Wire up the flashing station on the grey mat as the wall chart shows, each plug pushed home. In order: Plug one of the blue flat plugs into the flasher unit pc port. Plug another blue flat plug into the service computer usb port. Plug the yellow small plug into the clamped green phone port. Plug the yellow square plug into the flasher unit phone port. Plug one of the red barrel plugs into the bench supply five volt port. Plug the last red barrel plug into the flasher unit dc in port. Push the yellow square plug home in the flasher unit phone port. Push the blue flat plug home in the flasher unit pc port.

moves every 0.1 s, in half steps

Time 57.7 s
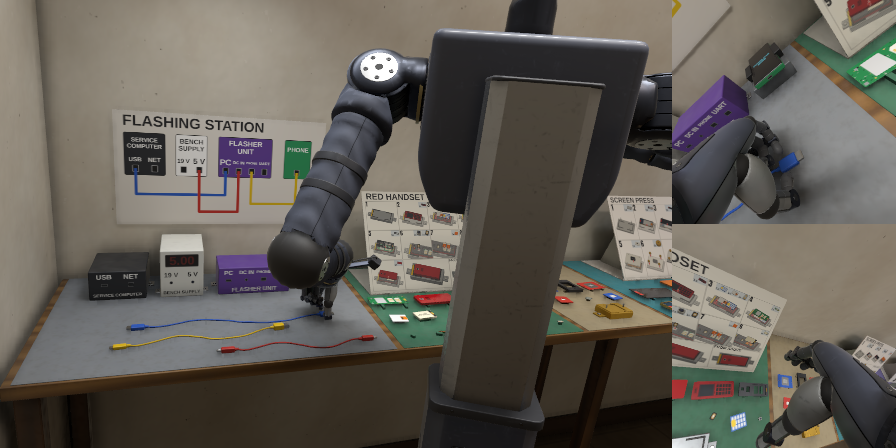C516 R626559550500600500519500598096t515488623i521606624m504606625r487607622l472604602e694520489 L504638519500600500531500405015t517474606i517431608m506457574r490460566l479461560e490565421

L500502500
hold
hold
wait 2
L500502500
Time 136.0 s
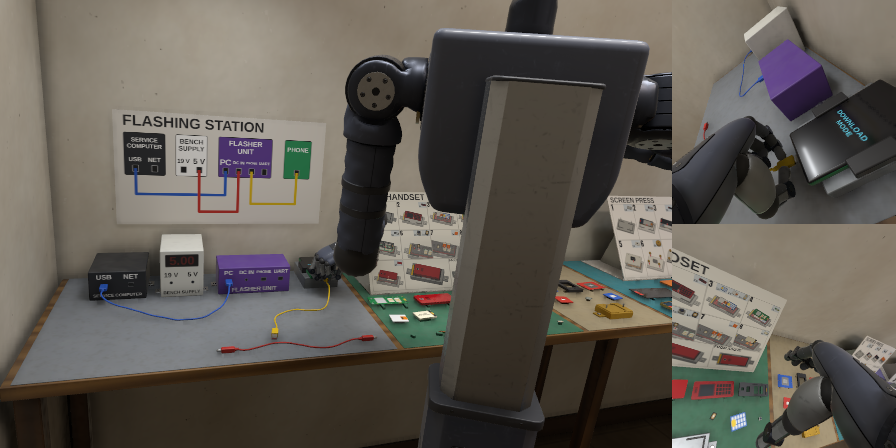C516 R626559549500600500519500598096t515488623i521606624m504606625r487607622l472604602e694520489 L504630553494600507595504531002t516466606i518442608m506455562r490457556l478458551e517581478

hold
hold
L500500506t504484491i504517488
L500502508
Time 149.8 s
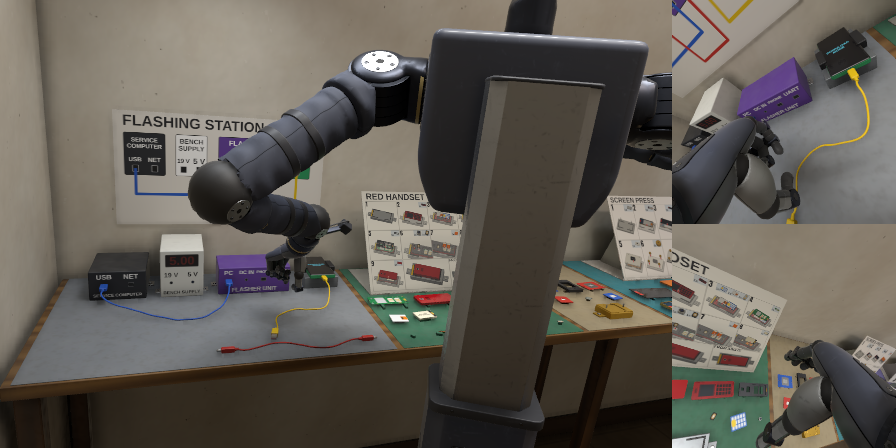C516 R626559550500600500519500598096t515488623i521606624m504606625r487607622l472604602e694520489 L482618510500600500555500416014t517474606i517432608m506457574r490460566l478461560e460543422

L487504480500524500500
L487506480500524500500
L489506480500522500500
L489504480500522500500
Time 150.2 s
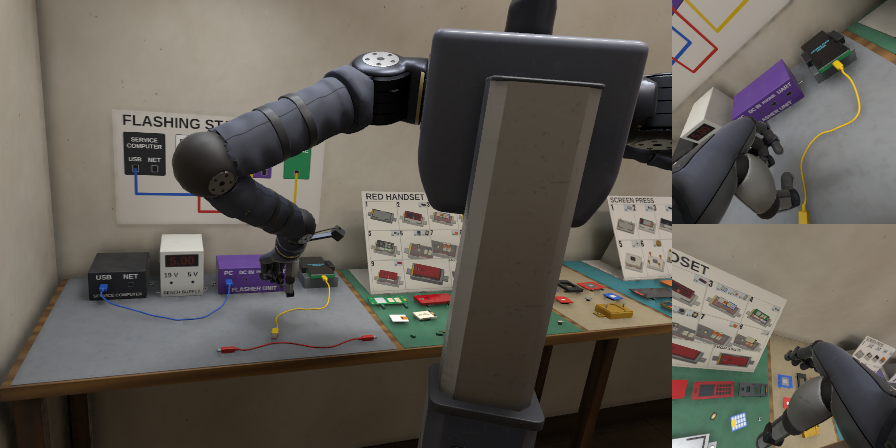C516 R626559550500600500519500598096t515488623i521606624m504606625r487607622l472604602e694520489 L479619506500600500539500408014t517474606i517432608m506457574r490460566l478461560e455532421

L491504482500520500500e513484470
L490506484500518500500e541508449
L490504484500516500500e550516447
L492504486500516500500e543514459
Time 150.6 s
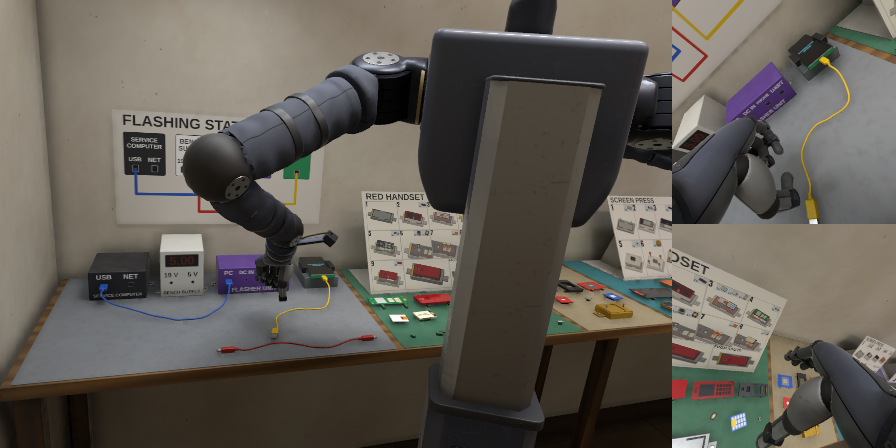C516 R626559549500600500519500598096t515488623i521606624m504606625r487607622l472604602e694520489 L477620502500600500526499403014t517474606i517432608m506457574r490460566l478461560e461532413

L494504490500514500500e533510471
L496502496e518506485
Le506502494
L500500500
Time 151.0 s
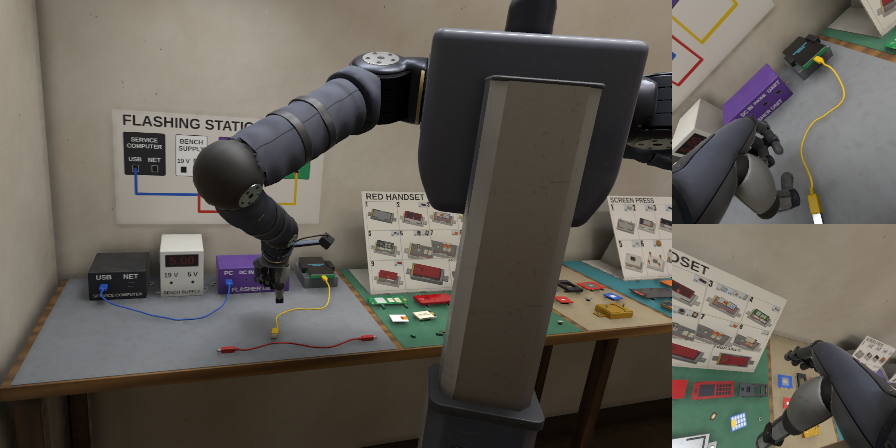C516 R626559550500600500519500598096t515488623i521606624m504606625r487607622l472604602e694520489 L476621501500600500521500402014t517474606i517432608m506457574r490460566l478461560e466533409

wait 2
L502500500502502500500
L506502502502506500500
L514506508500512500500
L526508515502520498500
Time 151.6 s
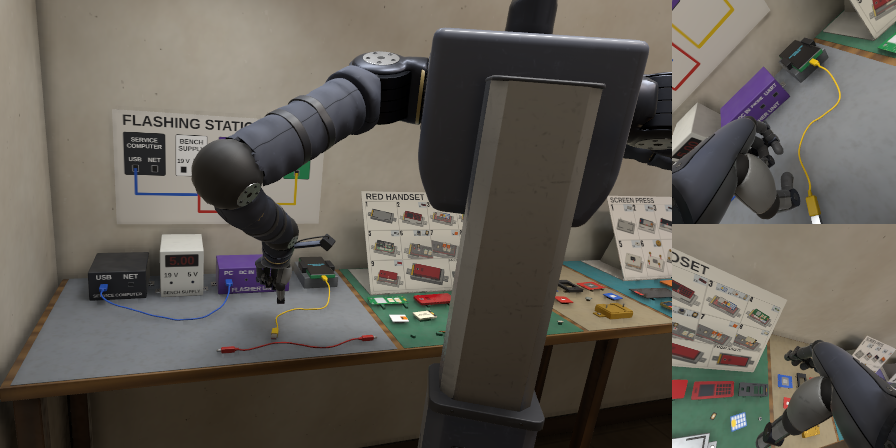C516 R626559550500600500519500598096t515488623i521606624m504606625r487607622l472604602e694520489 L478621502500600500516500401014t517474606i517432608m506457574r490460566l478461560e465533410

L535510519504530498500
L541512519504536498500
L548514517504544498500
L552516511504550498500
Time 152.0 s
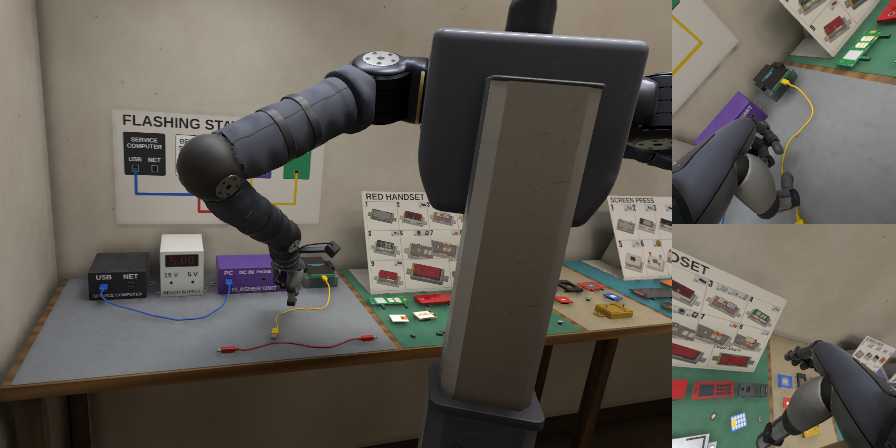C516 R626559550500600500519500598096t515488623i521606624m504606625r487607622l472604602e694520489 L487624506502600503489503401014t517474606i517432608m506457574r490460566l478461560e456532419

L550516505504554498500
L546516497504558498500
L538516489504560498500
L529514481504562500500
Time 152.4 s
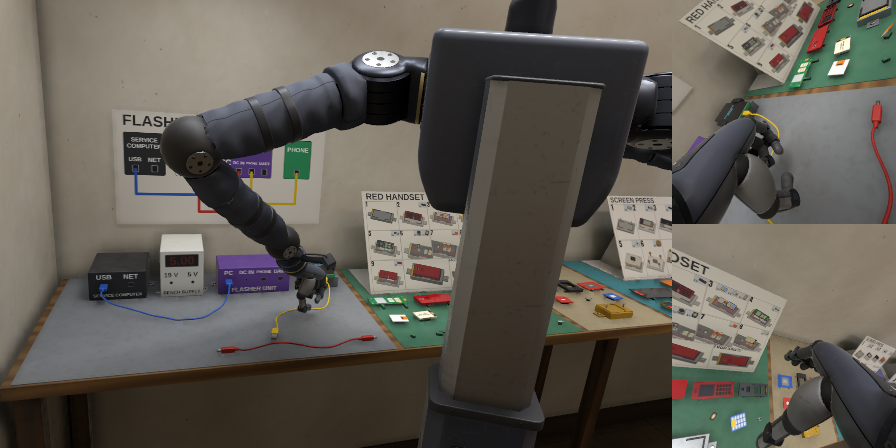C516 R626559550500600500519500598096t515488623i521606624m504606625r487607622l472604602e694520489 L498628506504600505448507415014t517474606i517432608m506457574r490460566l478461560e445528438

L515512474502562500500
L499510470502560500500
L483506468500558502500
L469500467500554504500e485448598
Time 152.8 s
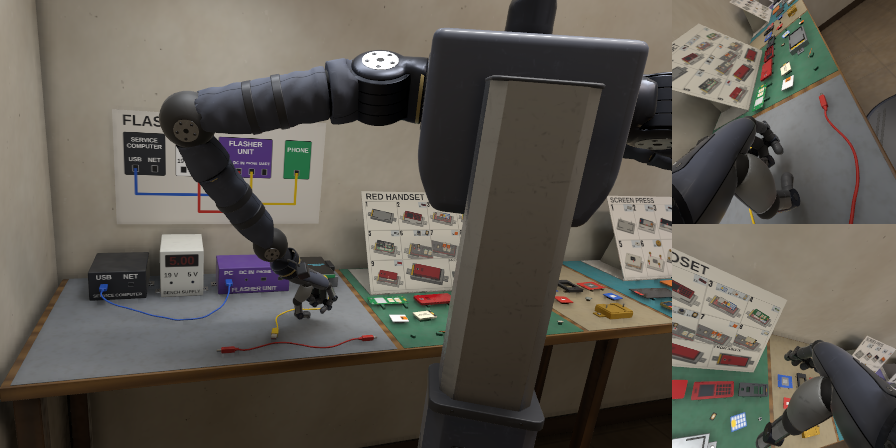C516 R626559550500600500519500598096t515488623i521606624m504606625r487607622l472604602e694520489 L498630500505600504415507448014t517474606i517432608m506457574r490460566l478461560e438518459

L459494471498550504500
L451490475498544504500
L449486481498540504500
L450484485496534504500e508456566
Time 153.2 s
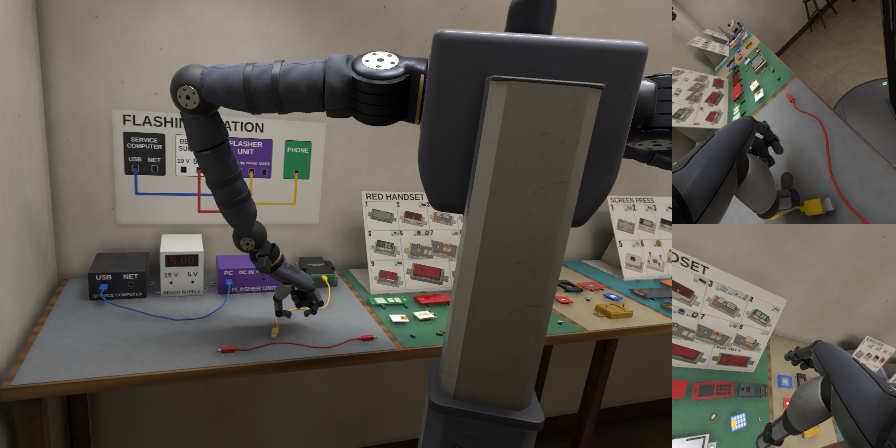C516 R626559550500600500519500598096t515488623i521606624m504606625r487607622l472604602e694520489 L488628494503600502402504480014t517474606i517432608m506457574r490460566l478461560e438507477

L452484489496528506500e508460556
Re502498500 L460484493498522504500e509468540
L470486497498516502500
L480490499498508502500
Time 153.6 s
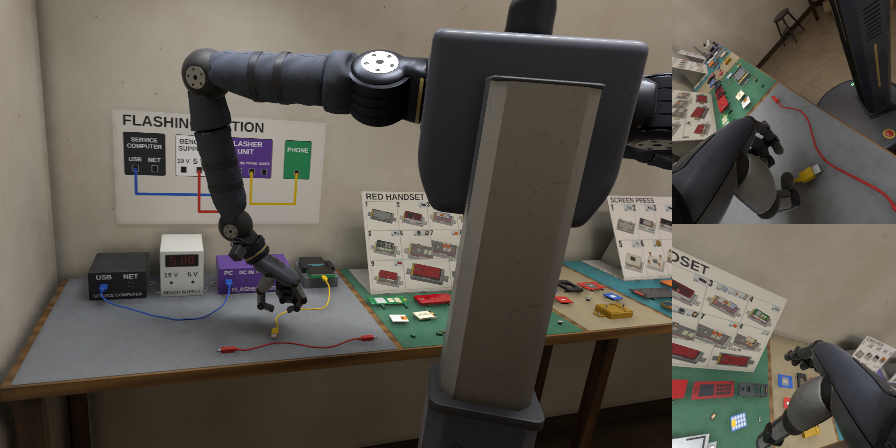C516 R626559550500600500519500598096t515488623i521606624m504606625r487607622l472604602e694520489 L479625493501600500400501498014t517474606i517432608m506457574r490460566l478461560e439500486

L490496496498504502500
hold
hold
L502502500
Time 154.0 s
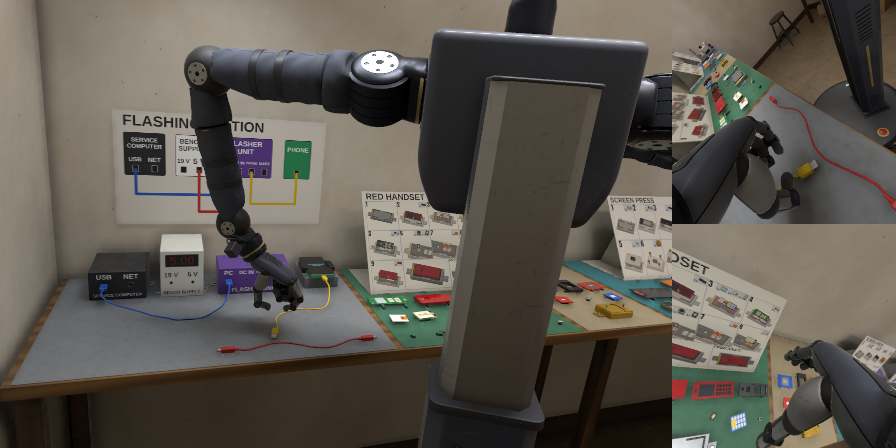C516 R626559550500600500519500598096t515488623i521606624m504606625r487607622l472604602e694520489 L478624492500600499400500499014t517474606i517432608m506457574r490460566l478461560e440499488

L502512500
L498522500
L496528500502500500500
L496530498e492542442
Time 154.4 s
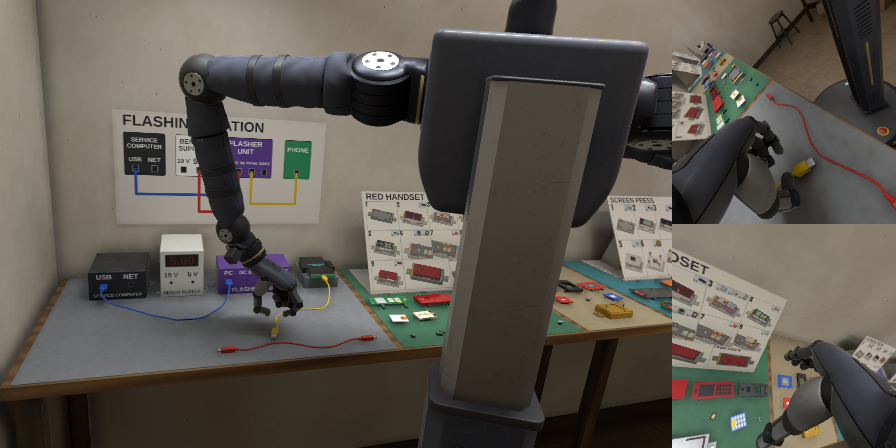C516 R626559550500600500519500598096t515488623i521606624m504606625r487607622l472604602e694520489 L478628492500600500400500500014t517474606i517432608m506457574r490460566l478461560e438504481

L498532498e495542450
L502530502
L502526502
L500524500
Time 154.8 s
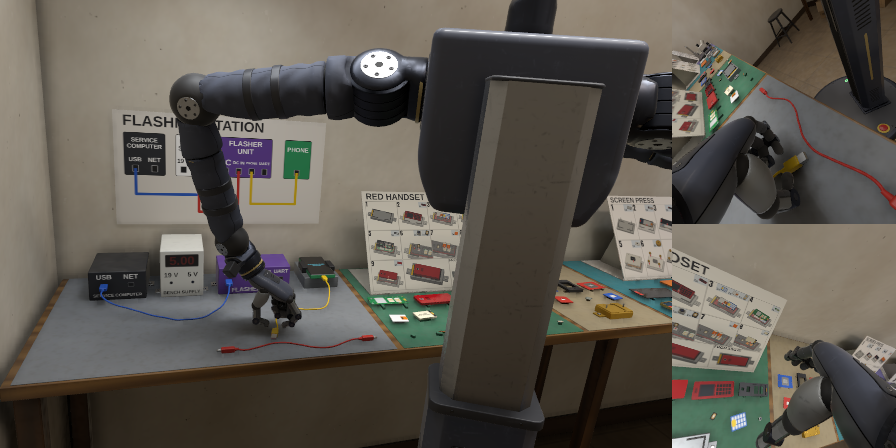C516 R626559550500600500519500598096t515488623i521606624m504606625r487607622l472604602e694520489 L477635492500600500400500499014t517474606i517432608m506457574r490460566l478461560e438513473

L500520500
L500516500
L500512500
L500508500
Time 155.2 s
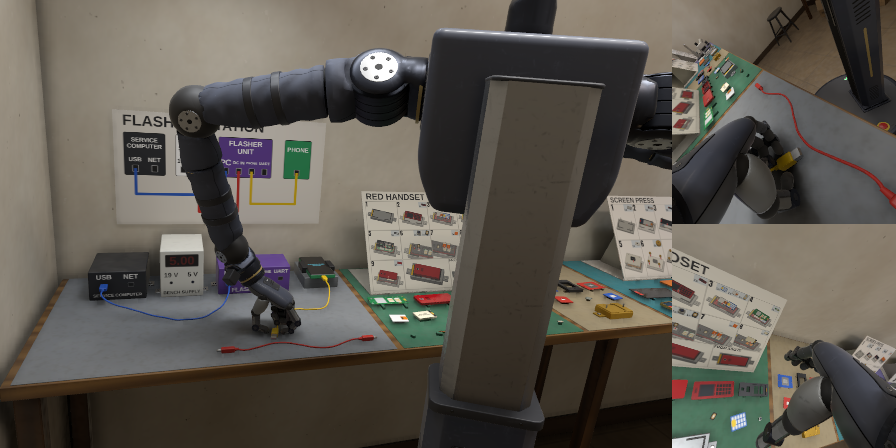C516 R626559550500600500519500598096t515488623i521606624m504606625r487607622l472604602e694520489 L477639492500600500400500500014t517474606i517432608m506457574r490460566l478461560e438518470

hold
L500500500
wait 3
L500502500
hold
L500502500i499500501
hold
